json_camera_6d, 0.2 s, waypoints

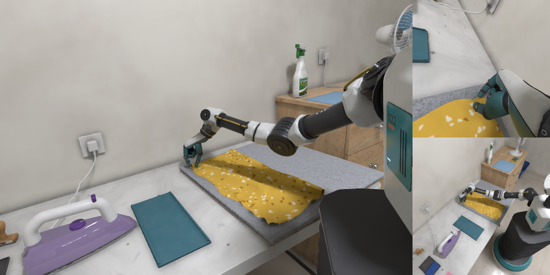R -56 111 1053, 1 98 20, -97 -3 23, 4, tips 16 33 125, 15 61 125, 6 43 72, -10 41 62, -22 39 57. Camera 491, -9 -94 -33
{"arm": {"position": [-0.056, 0.111, 1.053], "rotation": [-0.229, 0.201, -0.953, -0.973, -0.033, 0.227], "gripper": 0.004, "thumb": [0.016, 0.033, 0.125], "index": [0.015, 0.061, 0.125], "middle": [0.006, 0.043, 0.072], "ring": [-0.010, 0.041, 0.062], "little": [-0.022, 0.039, 0.057]}}

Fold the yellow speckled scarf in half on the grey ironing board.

{"arm": {"position": [-0.058, 0.112, 1.053], "rotation": [-0.229, 0.203, -0.952, -0.973, -0.033, 0.227], "gripper": 0.010, "thumb": [0.015, 0.029, 0.125], "index": [0.015, 0.065, 0.126], "middle": [0.006, 0.043, 0.074], "ring": [-0.010, 0.041, 0.064], "little": [-0.021, 0.039, 0.058]}}
